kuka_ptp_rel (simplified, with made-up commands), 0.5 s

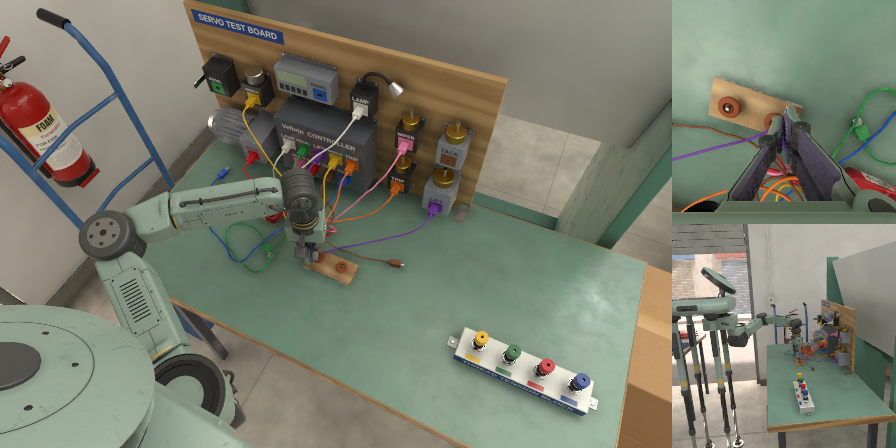R joints -66 103 85 118 -104 -89 -72, 650 43 53, 0 0 -100, -34 94 0, 1. Torso joints 598. Base. Camera 199 -319 1008, 48 30 -83, 45 -89 -6

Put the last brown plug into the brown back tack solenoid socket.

PTP_REL {A1 -1.22, A2 -0.56, A3 0.08, A4 -1.37, A5 0.52, A6 -0.50, A7 2.84}
GRIP(0.1)
